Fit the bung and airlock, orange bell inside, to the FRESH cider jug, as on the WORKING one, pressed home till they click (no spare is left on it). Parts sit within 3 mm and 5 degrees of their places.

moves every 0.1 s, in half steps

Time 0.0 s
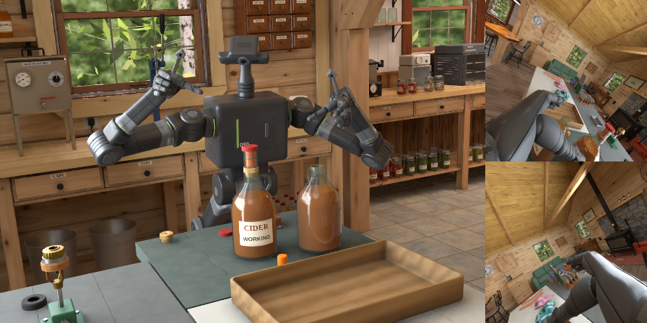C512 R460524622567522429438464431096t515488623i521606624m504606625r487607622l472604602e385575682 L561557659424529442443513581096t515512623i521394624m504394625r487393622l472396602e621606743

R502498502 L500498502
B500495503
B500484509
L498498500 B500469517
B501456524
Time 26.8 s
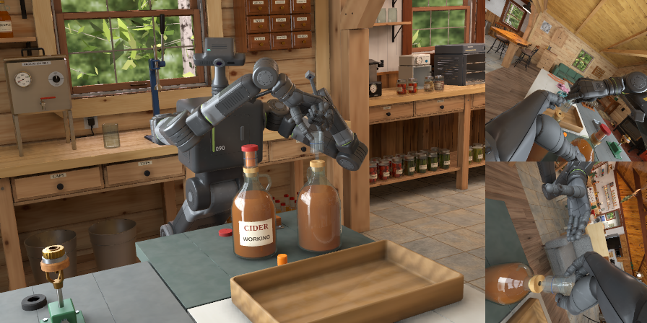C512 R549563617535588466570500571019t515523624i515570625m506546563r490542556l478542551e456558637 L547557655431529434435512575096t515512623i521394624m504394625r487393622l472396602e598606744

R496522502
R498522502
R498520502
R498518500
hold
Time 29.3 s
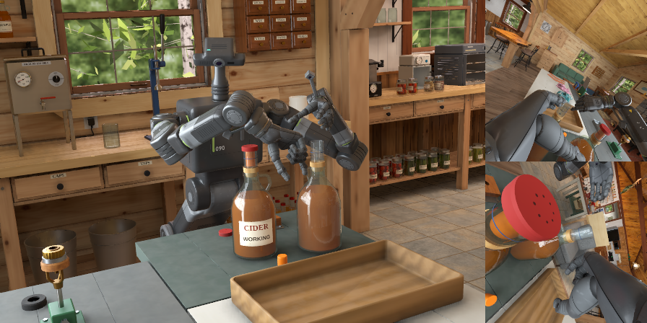C512 R531584586534586463575499566033t515514624i515580626m506543574r490540566l479540559e446566633 L546557655431529434435512575096t515512623i521394624m504394625r487393622l472396602e598606744

R467602457498504498500
R469604464498504500500l500499501
R470606470498504500500
R472606476498504500500
R474600486498504498500
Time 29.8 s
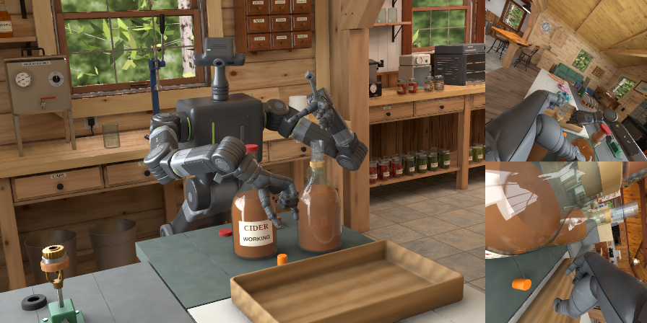C512 R523611577533586460577500563033t515514624i515580626m506543574r490540566l478539560e440580633 L546557655431529434435512575096t515512623i521394624m504394625r487393622l472396602e598606744

R478588494498504498500
R486566504
R490548510498502500500
R496524510
R498508506
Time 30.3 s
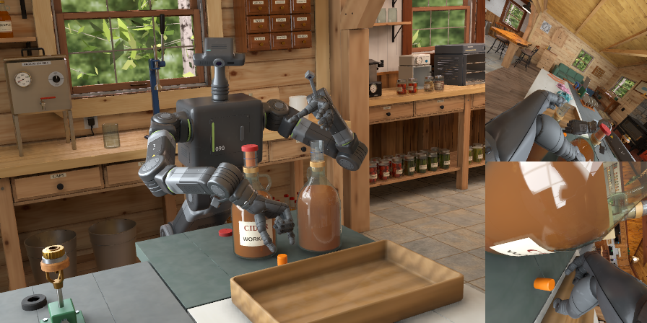C512 R521625578533585459578500562033t515514624i515580626m506543574r490540566l478539560e435590635 L546557655431529434435512575096t515512623i521394624m504394625r487393622l472396602e598606744

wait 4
R500496502
hold
R500496502
hold
hold
R496516502t500505500i500495500
R494534502
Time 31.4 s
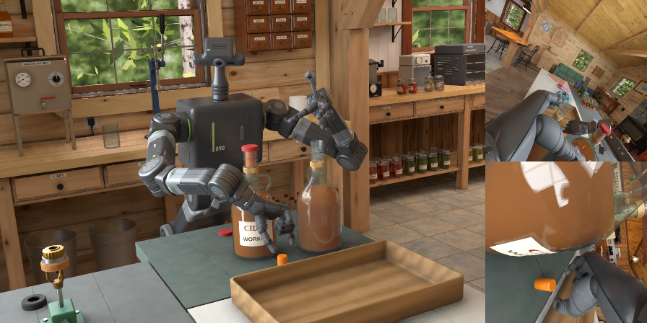C512 R521627578532585459578500562029t515516624i515577626m506543574r490540566l478539560e435590635 L546557655431529434435512575096t515512623i521394624m504394625r487393622l472396602e598606744

R494544502t500505500i500495500
R496534502i500496500
R498518502t501507499i501492499m500500499r500500498l501501498
Rt500501500i500498500m500500501r500500499l501500500
R500498502i500502500m500500501r500500501
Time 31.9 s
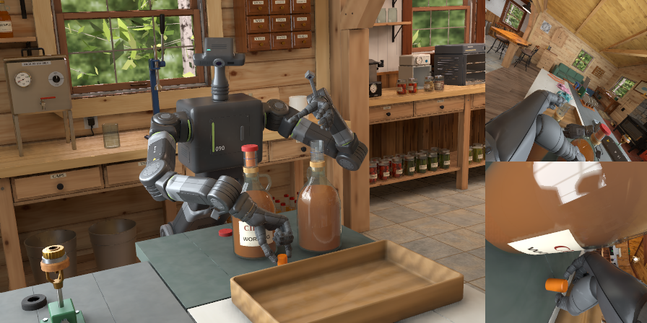C512 R520633578533585459578500562020t515522624i516571625m506543574r490540565l479539559e435593636 L546557655431529434435512575096t515512623i521394624m504394625r487393622l472396602e598606744

Ri499504500r500500501l500500501
hold
Rt500505500i500493500
R498496502500498500500t500511500i500488500
Rt500512500i500488500
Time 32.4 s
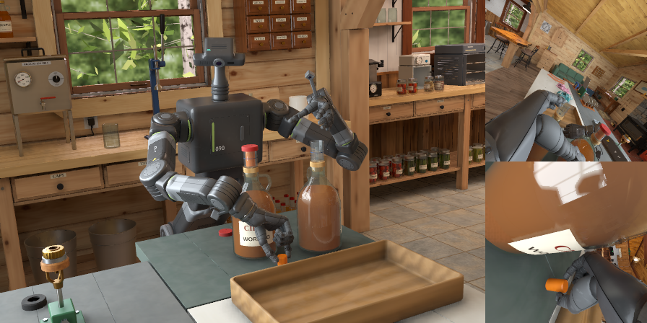C512 R520634578533585459578500563013t515527624i515566626m506543574r490540566l479539560e435593636 L546557654431529434435512575096t515512623i521394624m504394625r487393622l472396602e598606744

R500496502t500505499i500496499m500500499r500500499l500500499
Rt500507498i501493498m500500497r500500497l500500497
Rt501508497i502492497
Rt501509498i501492498m500500497r500500497l501500497
Ri501492498m500500497r500500497l501501498
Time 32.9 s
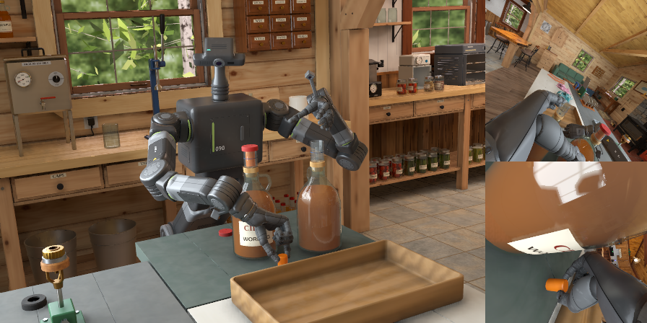C512 R520633578533585459578500563010t515528624i515564625m506544571r490540563l479539556e436593636 L546557654431529434435512575096t515512623i521394624m504394625r487393622l472396602e598606744

R500486500m500500497r500500497l501501498
R502468494m500500497r500500497l500500498
R510444490m500500497r500500497l500500498
R516424488
R522408492500498500500m500500497r500501497l500501498
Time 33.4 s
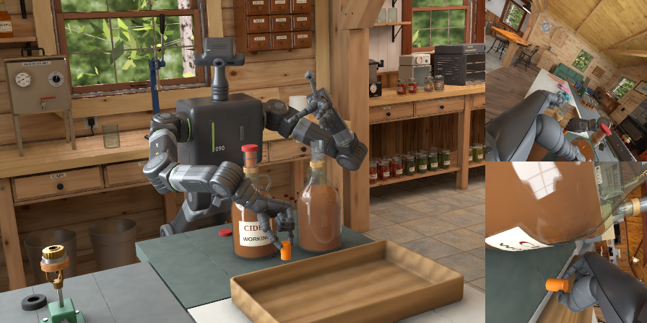C512 R523621575533585459578500563010t515529624i515564625m507544567r490540559l479540553e439588635 L546557654431529434435512575096t515512623i521394624m504394625r487393622l472396602e598606744

R522398502500496500500
R524392512500496500500m500500497l500501498
R522392520500496500500
R524392528500496500500m500501498r499501499l500501499e524454500
R523394536500496500500
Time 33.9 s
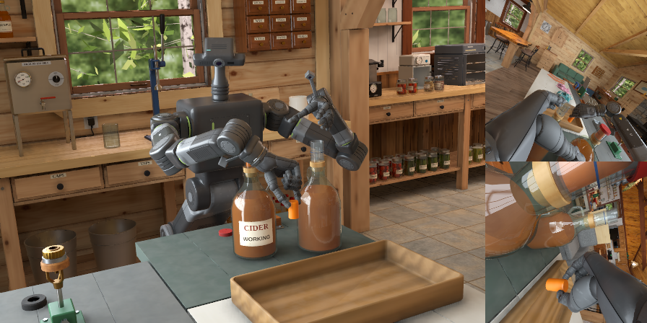C512 R529595579535585460575500566011t515529624i515564625m507544563r490541556l478542551e445574633 L546557655431529434435512575096t515512623i521394624m504394625r487393622l472396602e598606744

R523398540500496500500
R523398544500496500500r500502499
R525400548500496500500
R525402552500496498500
R525408556500496500500
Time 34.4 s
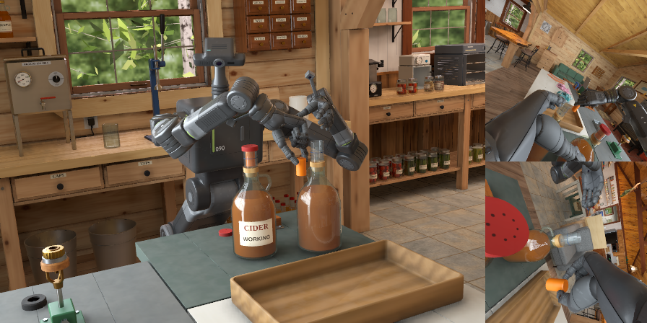C512 R536570591536585462573500568011t515529624i515564625m507545563r490543556l478542551e450562634 L546557655431529434435512575096t515512623i521394624m504394625r487393622l472396602e598606744

R527408562500496500500
R531416568500496500500
R533424573500496498500
R533442575500496500500
R533464573500496500500
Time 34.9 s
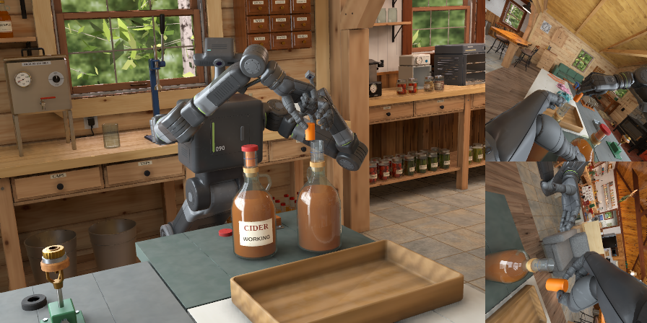C512 R544552609537585463571500571011t515529624i515564625m507545563r490543555l478542551e455551637 L546557655431529434435512575096t515512623i521394624m504394625r487393622l472396602e598606744

R529488562
R523504548
R514510530
R506508514
hold
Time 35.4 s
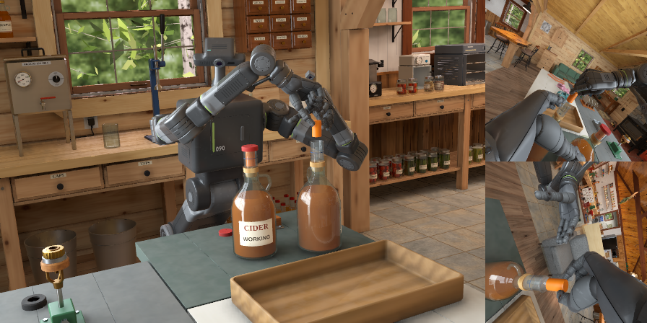C512 R549553618537585463570500571011t515529624i515564625m507545563r490543555l478542551e457552638 L547557655431529434435512575096t515512623i521394624m504394625r487393622l472396602e598606744

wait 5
R494498500
hold
hold
R498496502
hold
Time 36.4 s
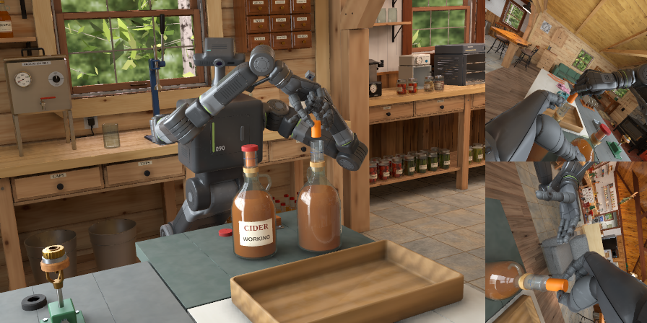C512 R549553617537585463570500571011t515529624i515564625m507545563r490543555l478542551e456553638 L547557655431529434435512575096t515512623i521394624m504394625r487393622l472396602e598606744

R498498502
R496506502500498498500
R496516502502498496500
R496522502
R496528502
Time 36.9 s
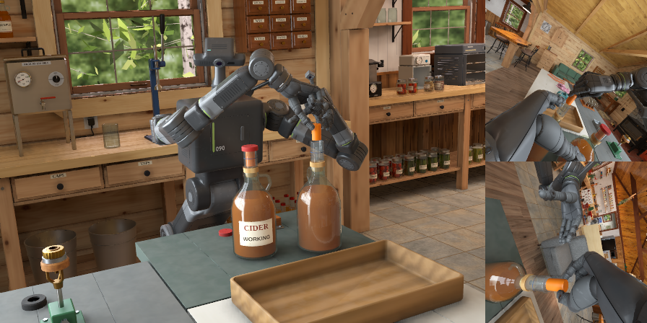C512 R549556618539585464570498572011t515529624i515564625m507545563r490543555l478542551e455555637 L547557655431529434435512575096t515512623i521394624m504394625r487393622l472396602e598606744

R498528502
R498530502
R498524502
R496518502
R496510500
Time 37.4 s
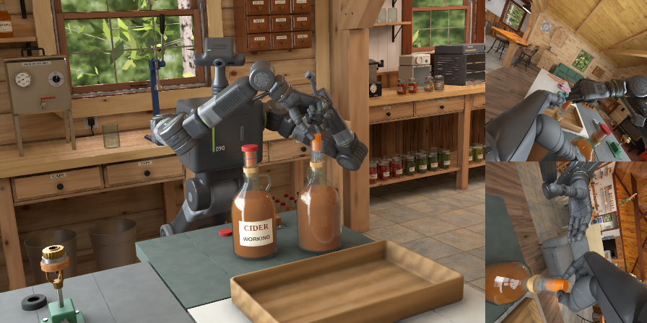C512 R549563618539585464570498572011t515529624i515564625m507545563r490543555l478542551e453560635 L547557655431529434435512575096t515512623i521394624m504394625r487393622l472396602e598606744

hold
R498498502
hold
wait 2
Rt502506499i501494499
R498498502500498500500t500502500i500498500
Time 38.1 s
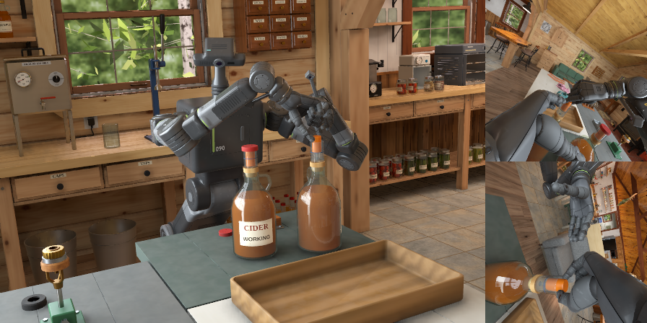C512 R549563618539585464569498572011t516528624i515565626m507545563r490543555l478542551e453561635 L547557655431529434435512575096t515512623i521394624m504394625r487393622l472396602e598606744

Rt500499500i500501500
Rt499499500
Rt500498500i500502500
Rt500498500i500502500
Rt500495500i500506500m500500502r500499501l500499501
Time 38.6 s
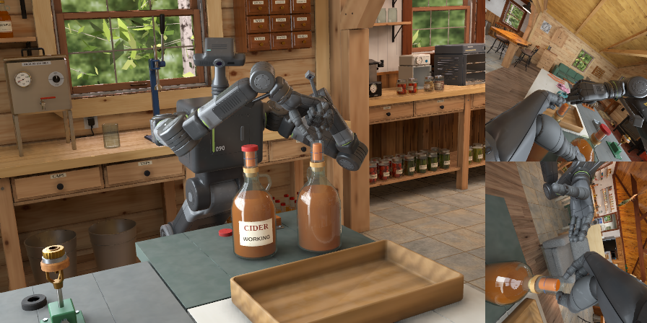C512 R549563618539585465569498572015t515526624i515568626m507545563r490543556l478542551e453561635 L547557655431529434435512575096t515512623i521394624m504394625r487393622l472396602e598606744

Rt500492500i500508500m500499506r500499502
Ri500507500m500498507r500498506l501498505
Rm500499507r500499504l501499504
Rt500498500m500500506r500498507l501499506
R496494502r500499505
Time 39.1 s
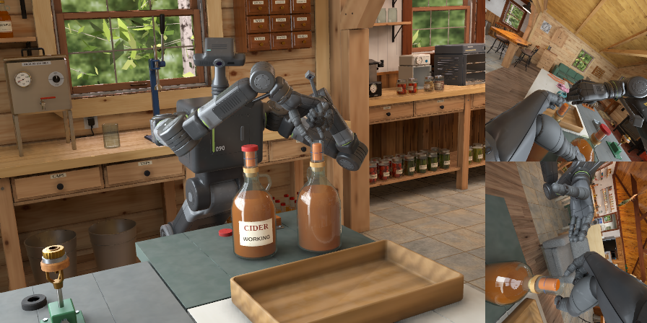C512 R549563618539585465569498572026t515518624i515575626m507543573r490540563l479540557e453561635 L547557655431529434435512575096t515512623i521394624m504394625r487393622l472396602e598606744

R486480506t500493500i500506500r500499504l500499503
R474466512t500491500i500509500r500500502
R450462525500498500500l500500501
R427472537
R407490545502498502500
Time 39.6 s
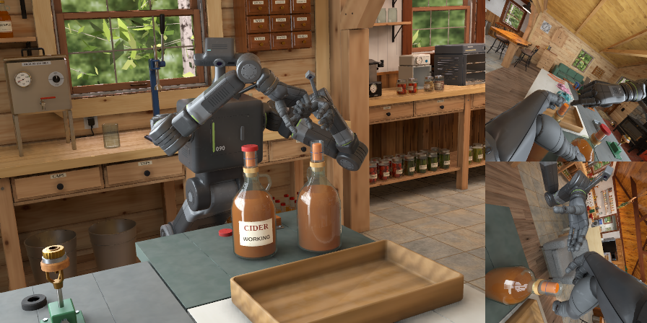C512 R538557623540585465568498573039t515510624i515584626m507543574r490540566l478539559e446559634 L547557655430529434435512575096t515512623i521394624m504394625r487393622l472396602e598606744

R403510546502496502500
R403532546
R407550547502496502500e414554497
R415564543502496504500
R421572539502496504500
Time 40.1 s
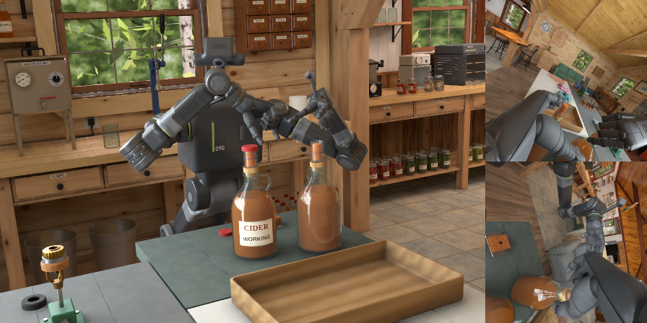C512 R515568635539586466566499575039t515509624i515584626m507543574r490540566l478539559e424570632 L546557655431529434435512575096t515512623i521394624m504394625r487393622l472396602e598606744

R427580537502496502500
R431582535502496502500
R435586533
R440590531502496502500
R446592529502496502500
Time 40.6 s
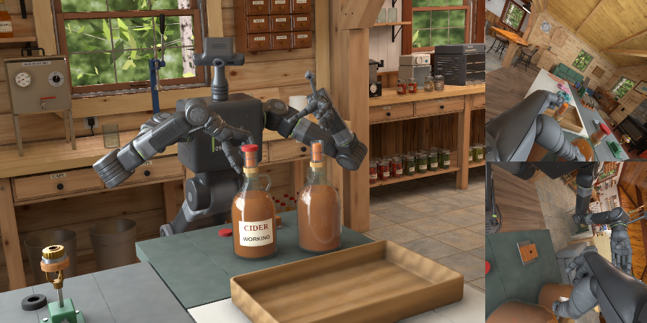C512 R499590643539586468564499577039t515509624i515584626m507543574r490540566l478539559e402583638 L546557655431529434435512575096t515512623i521394624m504394625r487393622l472396602e598606744

R448592529502496502500
R448596527502496502500
R452596525500496502500
R454596523500496502500
R458596523
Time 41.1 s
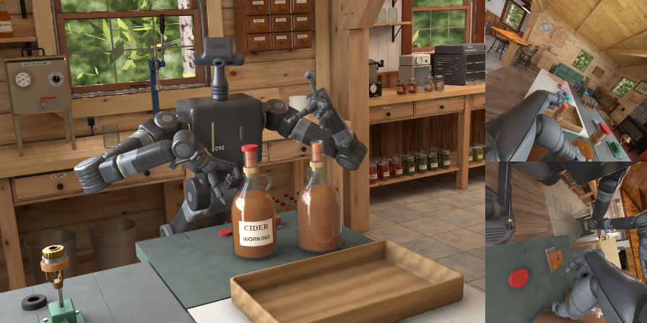C512 R486615649539587470561500579039t515509624i515584626m507543574r490540566l478539559e383590650 L546557654431529434435512575096t515512623i521394624m504394625r487393622l472396602e598606744

R464588519502498502500
R470578518
R478562512500498502500
R486546508
R494524504500498502500
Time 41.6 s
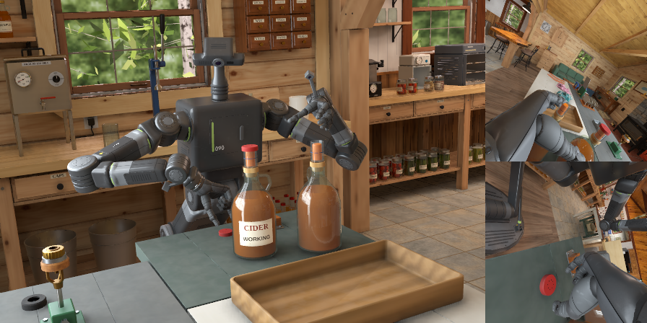C512 R480632652538588471560500580039t515509624i515584626m507543574r490540566l478539559e374591658 L546557655431529434435512575096t515512623i521394624m504394625r487393622l472396602e598606744

hold
R500498502
R500498502
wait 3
R502498502
hold
R502498502
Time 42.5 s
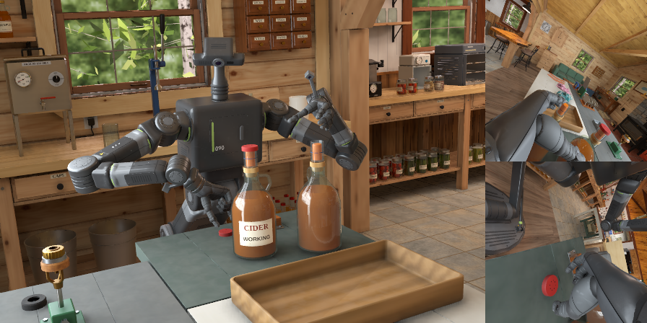C512 R480633652538588472560500580039t515509624i515584626m507543574r490540566l478539559e374591658 L546557654431529434435512575096t515512623i521394624m504394625r487393622l472396602e598606744

hold
hold
R502510500t500501500
R502524500i500499500
R502532500500500498500
R500530500
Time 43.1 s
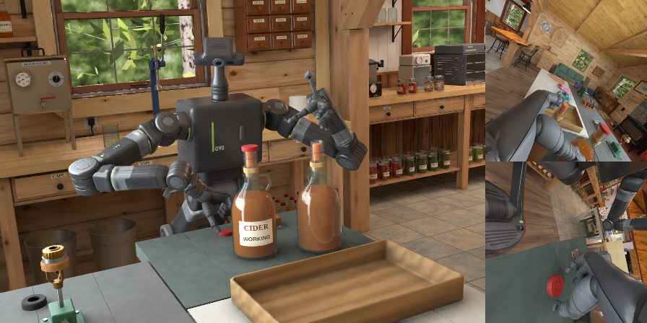C512 R480638652538588472560500580038t515510624i515584626m507543574r490540566l478539559e375593659 L546557654431529434435512575096t515512623i521394624m504394625r487393622l472396602e598606744

R500526502
R500522502
R500512502
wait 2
Rt502500500
Ri501500500
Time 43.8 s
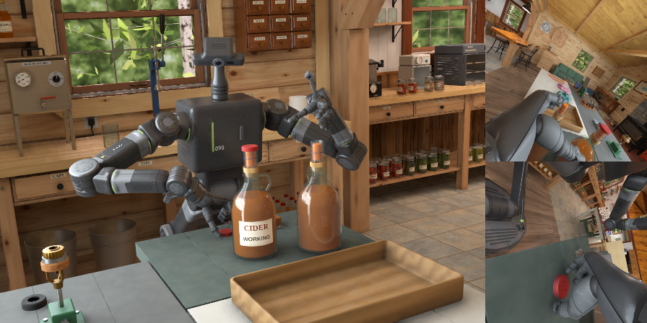C512 R480641652539588471560500580038t514510624i514583625m507543574r490540566l478539559e375594659 L546557655431529434435513575096t515512623i521394624m504394625r487393622l472396602e598606744

Rt502505500i501495500
R500504500500502502500t501511500i500489500
Rt501512500i500488500
Rt502511500i501488500
Rt502504499i502495499
Rt502508499i502490499m500500498r500500498l501500498
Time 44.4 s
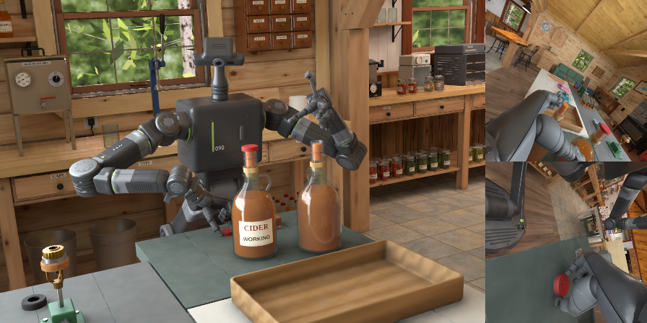C512 R481641652538588471560500580026t513519624i514576625m507543574r490540566l478539559e375594659 L546557655431529434435513575096t515512623i521394624m504394625r487393622l472396602e598606744

Rt503512498i503486497m500500497r500500497
Rm500500497l501500497
R498490500t502512498i502486498m500500497r500500497
R498468500m500500497r500500497l501500498
R506438496t501513498m500500497r500500497l500500498
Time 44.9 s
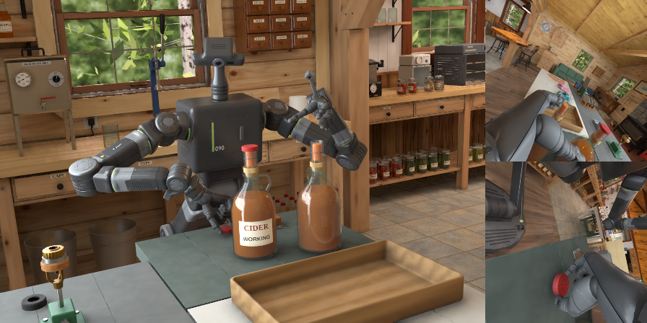C512 R480637652538588471560500580024t514520624i515573625m507544569r490540561l479539556e375594659 L546557654431529434435512575096t515512623i521394624m504394625r487393622l472396602e598606744

R514416494t501511498i501490498m500500497r500500497l500500498
R526402490500502500500t501507499i501494499m500500497l500500498
R534394487500504500500t501506499i501495499m500500497r500501498l500501498
R542392481500504500500t500506499m500501498
R546394479500504500500m500501500r499502499e569484445
